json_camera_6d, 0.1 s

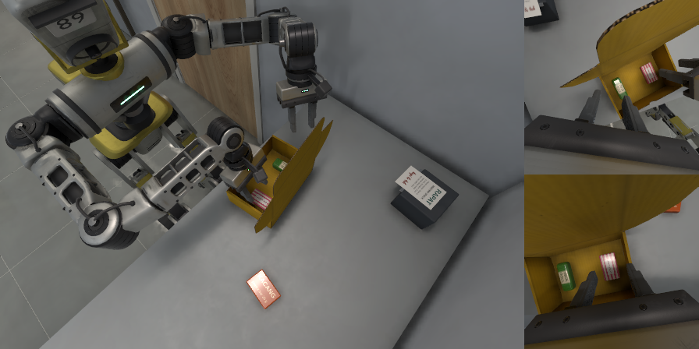R -16 38 725, 29 58 76, -59 73 -34, 53. L 104 -130 708, 12 71 69, -96 25 -9, 38. Base. Camera 785, -4 -44 -90
{"right": {"position": [-0.016, 0.038, 0.725], "rotation": [0.754, 0.350, -0.556, -0.591, 0.732, -0.339], "gripper": 0.053}, "left": {"position": [0.104, -0.130, 0.708], "rotation": [0.239, 0.656, -0.716, -0.964, 0.251, -0.091], "gripper": 0.038}, "base": [0.000, 0.000, 0.000]}

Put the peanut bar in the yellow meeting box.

{"right": {"position": [-0.043, 0.054, 0.684], "rotation": [0.739, 0.368, -0.565, -0.611, 0.719, -0.331], "gripper": 0.056}, "left": {"position": [0.117, -0.141, 0.697], "rotation": [0.094, 0.683, -0.724, -0.993, 0.114, -0.022], "gripper": 0.038}, "base": [0.000, 0.000, 0.000]}
